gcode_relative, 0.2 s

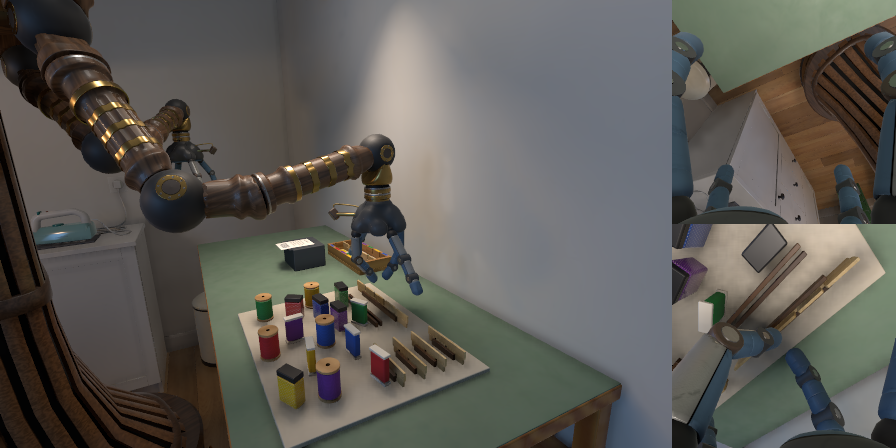R 552 -664 94, 0 0 -100, 94 -35 0, 14, tips 0 -17 179, 145 0 158, 0 16 179, -145 0 158. L 447 139 252, 0 0 -100, 0 -100 0, 195, tips 0 110 179, 110 0 179, 0 -110 179, -110 0 179. Base. Camera -55 -1157 409, 67 70 -24, 71 -70 -5

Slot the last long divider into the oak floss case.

T1 G91 G1 X-0.6 Y-0.5 Z-9.2
